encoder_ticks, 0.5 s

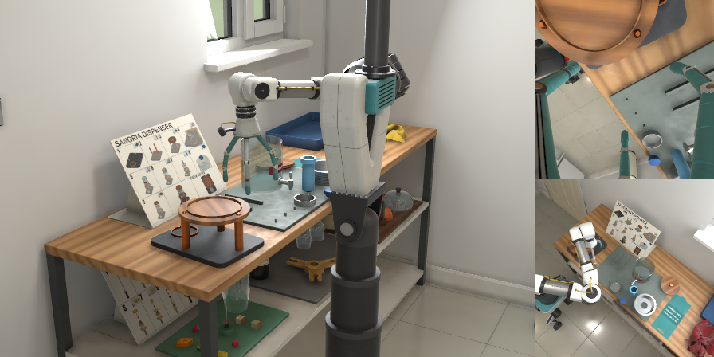R joints 58 62 -64 126 79 -97 124, 453 -274 161, -5 1 -100, 45 -89 -3, 161, tips 0 -86 200, 75 43 200, -76 44 200. Torso joints 454. Base. Camera -539 1437 846, 45 -83 -32, -88 -48 -1
2711,2756,1319,3486,2947,940,3454,161,0,-86,200,75,43,200,-76,44,200,454,0,0,2048

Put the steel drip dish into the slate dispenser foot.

2649,2933,1346,3427,2991,1018,3256,117,0,-63,200,55,31,200,-56,32,200,454,0,0,2048
